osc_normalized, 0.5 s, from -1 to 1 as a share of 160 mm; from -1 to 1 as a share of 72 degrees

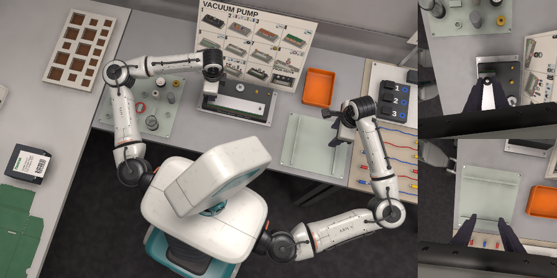R 489 -277 982, 0 0 -100, 98 22 0, 56. L 451 178 952, 0 0 -100, 95 31 0, 22. Base. Camera -69 -76 2267, 26 14 -96, 45 -89 -1

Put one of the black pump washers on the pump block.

[0.000, 0.000, 0.000, 0.000, 0.000, 0.000, 0.12, 0.002, 0.000, -0.120, 0.000, 0.000, 0.000, 1.00, 0.000, 0.000, 0.000]
